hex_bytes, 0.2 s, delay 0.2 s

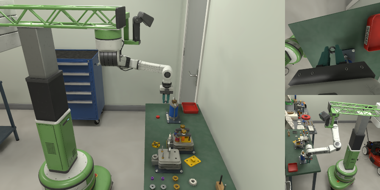R 177 732 1402, -1 100 0, 100 1 -3, 21. Base. Camera 807, 0 44 90, 100 0 0

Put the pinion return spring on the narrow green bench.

8028038B6800800800FFF800800800
